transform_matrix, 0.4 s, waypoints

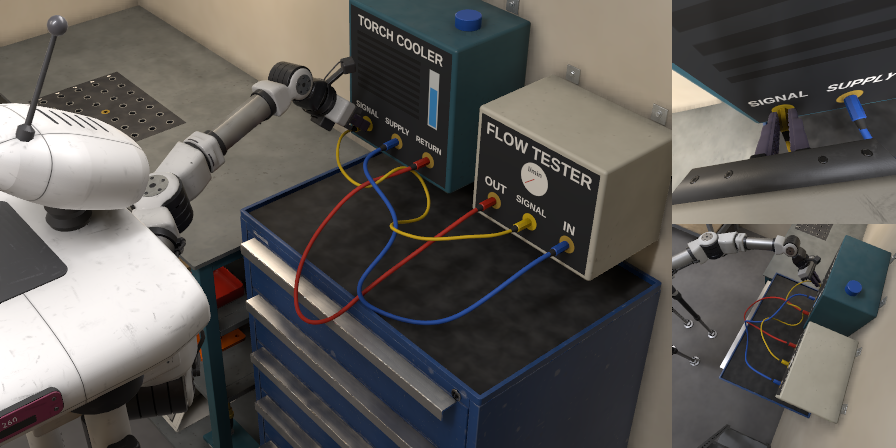R 940 406 1110, 74 2 -67, 2 -100 0, 14. Base. Camera -179 -977 2143, 49 65 -58, 79 -62 -2
matrix: 0.670 0.023 0.742 0.940 0.017 -1.000 0.015 0.406 0.742 0.002 -0.670 1.110; gripper: 0.014
base: 0.000 0.000 0.000

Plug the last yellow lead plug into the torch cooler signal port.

matrix: 0.666 0.019 0.746 0.938 0.015 -1.000 0.012 0.406 0.746 0.003 -0.666 1.111; gripper: 0.032
